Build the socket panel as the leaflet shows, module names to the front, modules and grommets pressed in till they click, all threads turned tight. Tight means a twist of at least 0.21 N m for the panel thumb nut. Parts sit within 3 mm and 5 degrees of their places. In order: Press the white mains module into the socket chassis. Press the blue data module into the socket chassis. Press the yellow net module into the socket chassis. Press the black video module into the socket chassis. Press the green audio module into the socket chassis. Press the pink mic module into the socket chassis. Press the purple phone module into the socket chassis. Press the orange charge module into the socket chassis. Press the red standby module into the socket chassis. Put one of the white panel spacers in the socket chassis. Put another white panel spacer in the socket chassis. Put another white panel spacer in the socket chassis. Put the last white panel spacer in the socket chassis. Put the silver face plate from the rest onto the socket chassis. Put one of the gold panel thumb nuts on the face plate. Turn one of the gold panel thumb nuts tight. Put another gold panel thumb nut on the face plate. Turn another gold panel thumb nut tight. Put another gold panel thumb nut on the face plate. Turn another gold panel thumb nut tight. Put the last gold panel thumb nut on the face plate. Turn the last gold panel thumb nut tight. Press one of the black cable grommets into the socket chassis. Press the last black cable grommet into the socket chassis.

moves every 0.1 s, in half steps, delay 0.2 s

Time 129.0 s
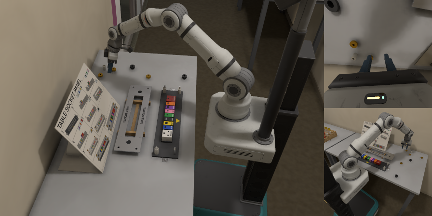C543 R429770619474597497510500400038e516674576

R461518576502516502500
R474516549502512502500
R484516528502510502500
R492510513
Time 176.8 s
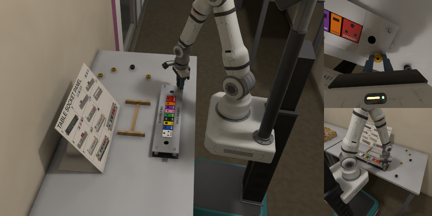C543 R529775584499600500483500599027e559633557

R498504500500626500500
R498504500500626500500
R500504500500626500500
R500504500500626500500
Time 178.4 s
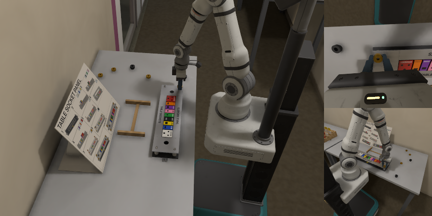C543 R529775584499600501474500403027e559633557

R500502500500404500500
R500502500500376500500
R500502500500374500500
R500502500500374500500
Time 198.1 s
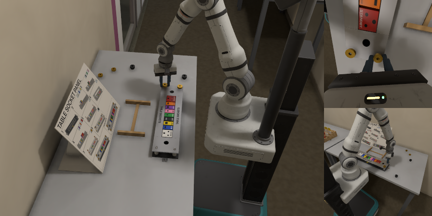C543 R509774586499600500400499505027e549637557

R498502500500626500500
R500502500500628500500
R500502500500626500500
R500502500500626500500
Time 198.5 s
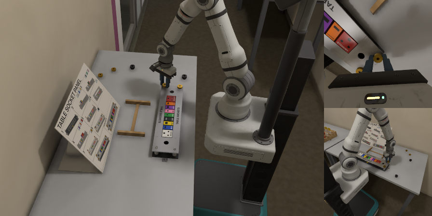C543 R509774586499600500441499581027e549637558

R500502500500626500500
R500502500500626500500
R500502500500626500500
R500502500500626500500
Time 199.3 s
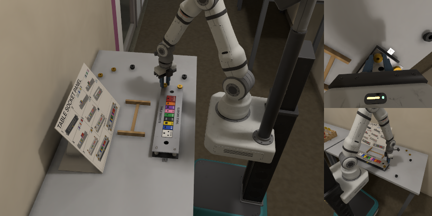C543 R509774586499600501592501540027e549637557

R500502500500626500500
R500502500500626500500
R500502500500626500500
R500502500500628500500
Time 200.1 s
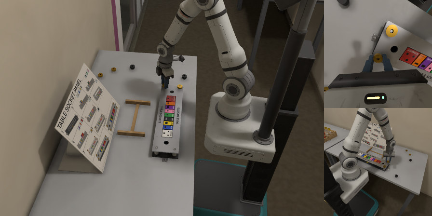C543 R509774586499600501520501402027e549637558

R498502500500528500507
R498502500500436500500
R500502500500384500500
R502502500500374500500
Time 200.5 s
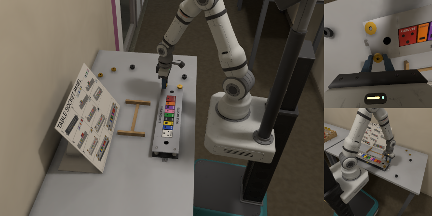C543 R508774586500600501496501400034e549637558

R502502500498374500500
R500502500498374500500
R500502500500374500500
R500502500500374500500
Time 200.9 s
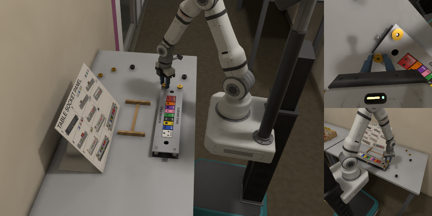C543 R508774586500600500575500434034e549637558

R500502498500374500500
R500502500500374500500
R500502500500374500500
R500502500500374500500
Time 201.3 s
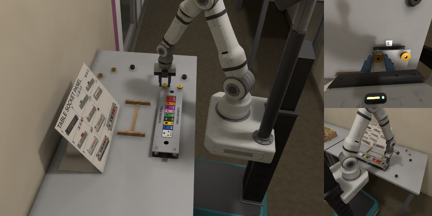C543 R508774586499600501598500517034e549637557

R500502500500374500500
R500502500500374500500
R500502500500374500500
R500502500500374500500
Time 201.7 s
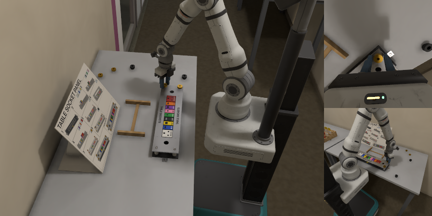C543 R508774586499600501548500588034e549637557

R500502500500374500500
R500502500500374500500
R500502500500374500500
R500502500500374500500
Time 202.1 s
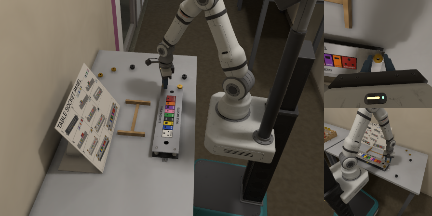C543 R508774586499600500462499593034e549637558

R500502500500374500500
R500502500500374500500
R500502500502374500500
R502502500502382500500
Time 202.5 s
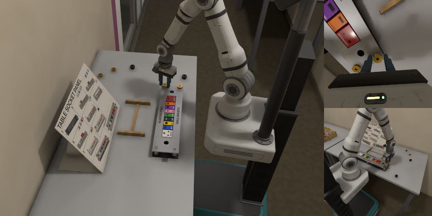C543 R508774586499600500404499529034e549637558

R502502500500424500500
R500502500500468500500
hold
hold
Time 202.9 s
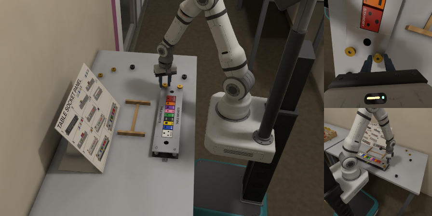C543 R508774586499600501404499473034e549637558

hold
R500502500500502500488
hold
hold
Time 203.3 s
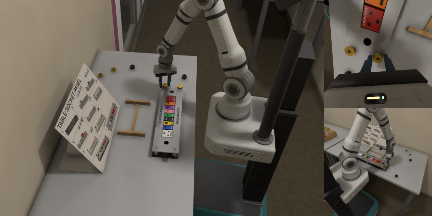C543 R508774586499600501404499473031e549637557

hold
R498502500500508500500
R498502500500548500495
R498502500500594500500
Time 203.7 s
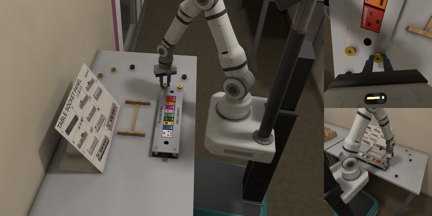C543 R509774586499600501403500475026e549637557

R498502500500620502500
R500502500500628502500
R500502500500628502500
R500502500500626500500
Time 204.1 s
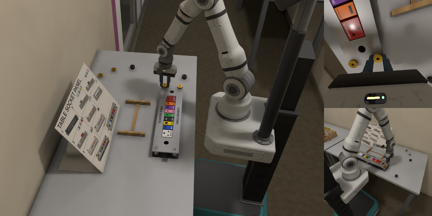C543 R509774586499600501412499548025e549637558

R500502500500626500500
R500502500500626500500
R500502500500626500500
R500502500500626500500
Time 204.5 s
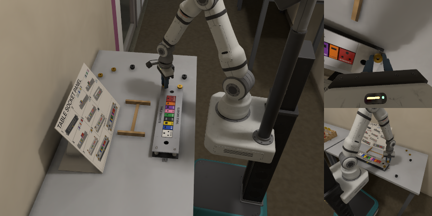C543 R509774586499600500482499598025e549637558

R500502500500626500500
R500502500500626500500
R500502500500626500500
R500502500500626500500
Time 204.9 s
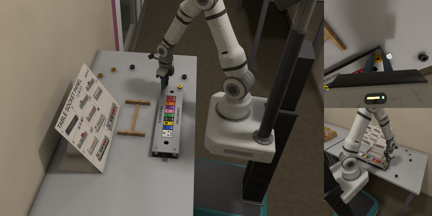C543 R509774586499600500565500576025e549637558

R500502500500626500500
R500502500500626500500
R500502500500626500500
R500502500500626500500
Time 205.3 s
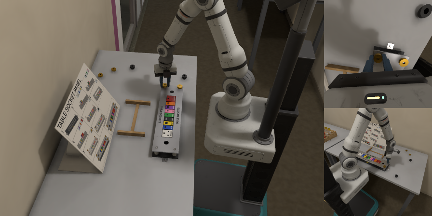C543 R509774586499600500600501497025e549637558

R498502500500626500500
R498502500500628500500
R498502500500628500500
R498502500500626500500
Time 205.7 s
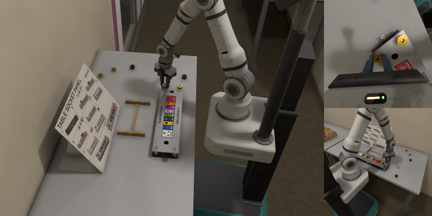C543 R509774586499600500560501420025e549637558

R498502500500626500500
R498502500500610500510
R498502500500528500509
R498502500500436500500
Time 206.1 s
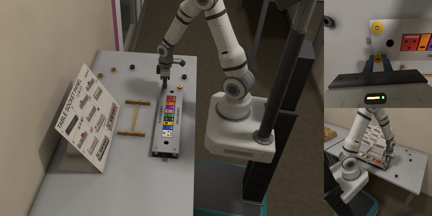C543 R509774586499600500479500402025e549637558

R498502500500384500500
R500502500500374500500
R502502500500374500500
R502502500500374500500
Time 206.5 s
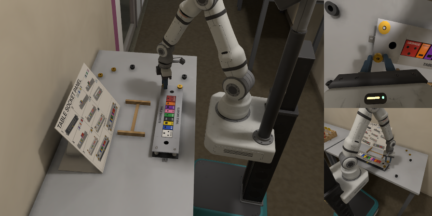C543 R508774586499600500539501408034e549637558

R500502500500374500500
R500502500500374500500
R500502500500374500500
R500502500500374500500
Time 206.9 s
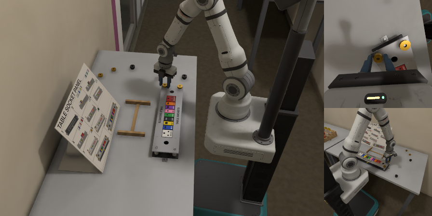C543 R508774586499600501596501473034e549637558

R500502500500374500500
R500502500500374500500
R500502500500374500500
R500502500500374500500
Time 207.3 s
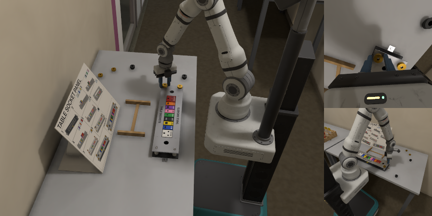C543 R508774586499600500582501558034e549637558

R500502500500374500500
R500502500500374500500
R500502500502374500500
R500502500502374500500
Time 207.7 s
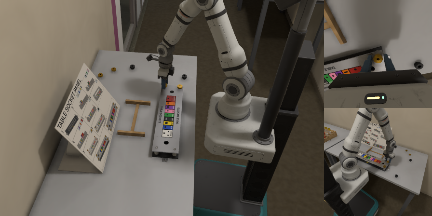C543 R508774586499600500506500600034e549637558

R500502500500374500500
R500502500500374500500
R502502500500374500500
R502502498500374500500
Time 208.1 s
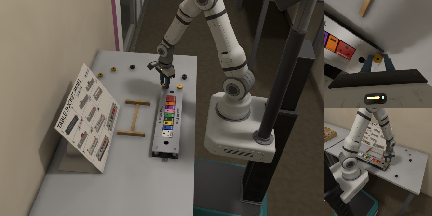C543 R508775586499600500426499567034e549637558

R500502500500374500500
R500502500500382500500
R500502500500422500500
hold
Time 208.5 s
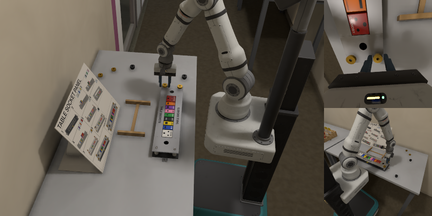C543 R508775586499600500401499487034e549637558

hold
hold
R500502500500500500487
hold
hold
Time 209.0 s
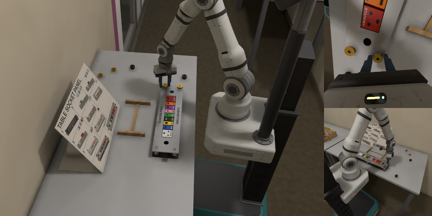C543 R508775586499600500404499473034e549637558

hold
R498502500502526500500
R498502500502574500500
R498502500500612500500
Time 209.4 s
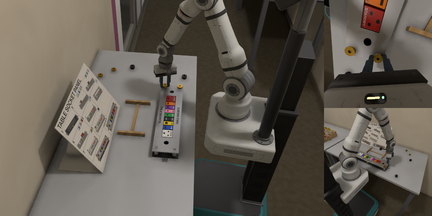C543 R509775586499600500403499474027e549637558

R498502500500626502500
R500502500500626502500
R500502500500626500500
R500502500500626500500
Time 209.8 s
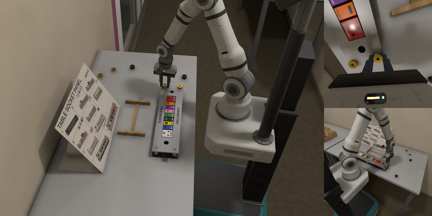C543 R509775586499600501412499548027e549637558

R500502500500626500500
R500502500500626500500
R500502500500628500500
R500502500500628500500
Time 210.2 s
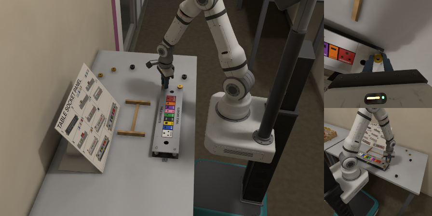C543 R508775586499600500482499598027e549637558

R500502500500626500500
R500502500500626500500
R500502500500626500500
R500502500500626500500
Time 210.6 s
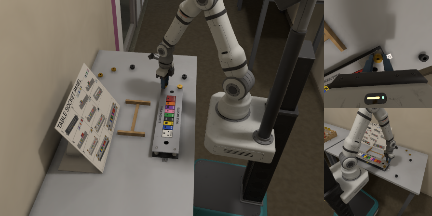C543 R509775586499600500565500576027e549637558

R500502500500626500500
R500502500500626500500
R500502500500626500500
R498502500500626500500
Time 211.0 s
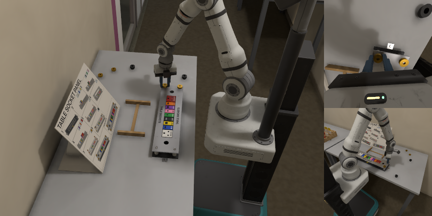C543 R509775586499600500600501497027e549637558

R498502500500626500500
R498502500500626500500
R498502500500626500500
R498502500500626500500
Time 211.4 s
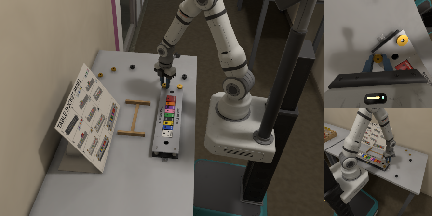C543 R509775586499600500560501420027e549637558

R498502500500626500500
R498502500500574500510
R498502500500478500507
R498502500500404500500
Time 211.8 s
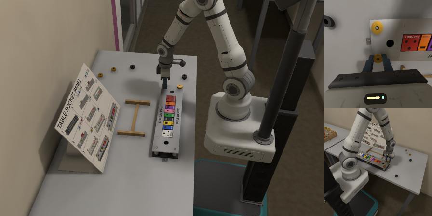C543 R509775586499600500478500402027e549637558

R500502500500376500500
R502502500500372500500
R502502500500374500500
R500502500500374500500
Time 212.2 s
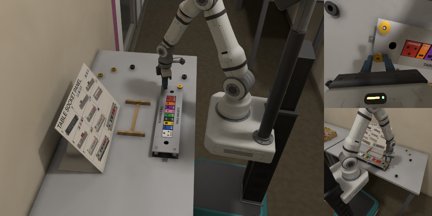C543 R508775586499600501540501408034e549637558

R500502500500374500500
R500502500500372500500
R500502500500374500500
R500502500500374500500
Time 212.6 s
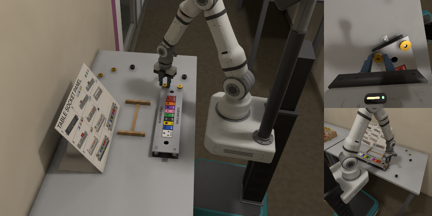C543 R508775586499600501596501474034e549637558

R500502500500374500500
R500502500500374498500
R500502500500374498500
R500502500500372500500
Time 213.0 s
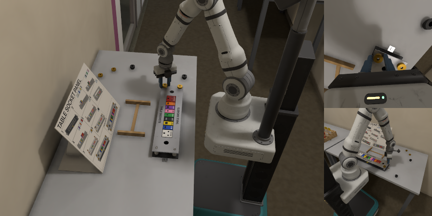C543 R508775586499600501581501559034e549637558

R500502500500372500500
R500502500500374500500
R500502500500374500500
R500502500500374500500
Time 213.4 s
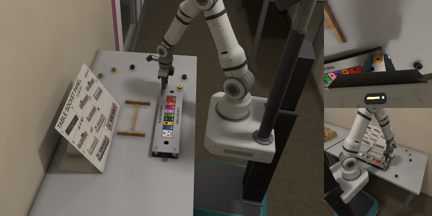C543 R508775586499600501504499600034e549637558

R502502500500374500500
R500502498500374500500
R500502500500374500500
R500502500500426500466
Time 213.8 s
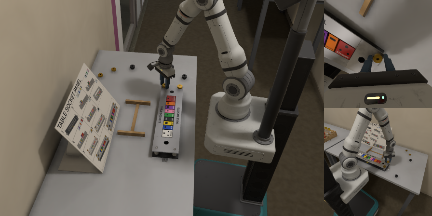C543 R508775586499600500425499566034e549637558

R500502500500522500500
R500502500500596500500
R500502500500622500500
R500502500500626500500
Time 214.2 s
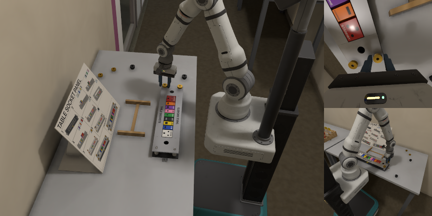C543 R509775585499600500412499547028e549637558

R500502500500628500500
R500502500500628500500
R500502500500626500500
R500502500500626500500
